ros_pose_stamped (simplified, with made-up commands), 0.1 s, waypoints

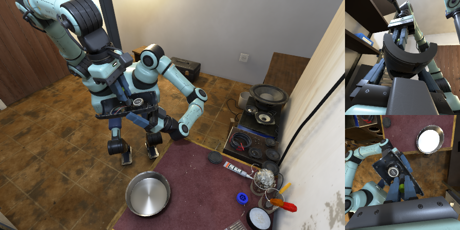R 360 9 311, -2 21 -98, 77 -62 -15, 15. L 338 29 242, -13 -72 68, -96 25 8, 88. Camera 823 35 624, -71 20 -67, 27 96 -1
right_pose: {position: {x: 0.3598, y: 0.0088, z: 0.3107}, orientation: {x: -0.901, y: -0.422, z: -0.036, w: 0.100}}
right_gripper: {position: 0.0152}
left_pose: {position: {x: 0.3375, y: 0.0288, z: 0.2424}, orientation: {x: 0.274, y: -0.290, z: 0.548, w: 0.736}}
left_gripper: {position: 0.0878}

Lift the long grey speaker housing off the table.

right_pose: {position: {x: 0.3588, y: 0.0085, z: 0.3090}, orientation: {x: -0.901, y: -0.421, z: -0.035, w: 0.100}}
right_gripper: {position: 0.0000}
left_pose: {position: {x: 0.3375, y: 0.0288, z: 0.2429}, orientation: {x: 0.273, y: -0.290, z: 0.548, w: 0.736}}
left_gripper: {position: 0.0778}
